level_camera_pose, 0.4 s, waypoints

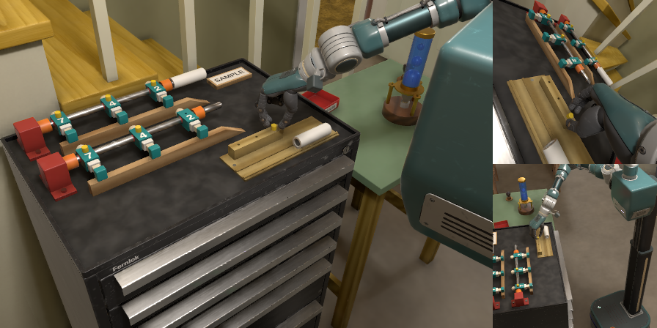R 78 602 874, -5 100 2, -93 -6 36, 17, tips 15 31 125, 23 63 126, 6 63 126, -10 40 66, -21 40 59. Base. Camera 651, 2 64 77, 100 -2 0
R520650468495600502407494536017t500500500i500500500m500500500r500500500l500500500 B500500500

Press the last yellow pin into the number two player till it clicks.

R520652468496600502407495536000t500508500i500490500m500490500l500500499
